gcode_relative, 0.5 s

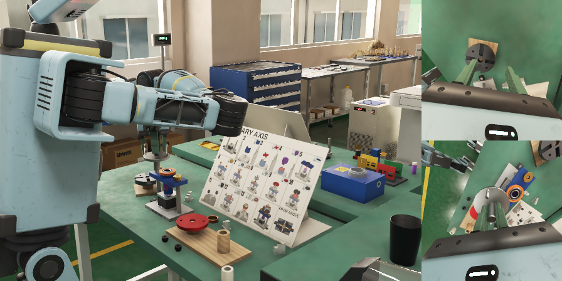R 311 -42 242, 1 0 -100, 71 71 1, 16. L 454 196 141, 0 0 -100, 88 -48 0, 64. Base. Camera -389 -1135 643, 62 73 -28, 76 -65 -2

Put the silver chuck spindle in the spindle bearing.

T1 G91 G1 X56.5 Y36.9 Z-7.1 A-0.3 B-0.3 C0.5 S0.0
